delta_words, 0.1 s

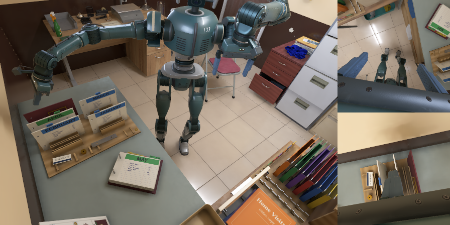R -545 625 610, -41 86 -30, -60 0 80, 0. L 268 400 608, 0 100 0, -100 0 -4, 110. Base. Camera 889, 6 73 69, 100 -8 0

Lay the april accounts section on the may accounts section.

R down 5 L right 0 B500500500
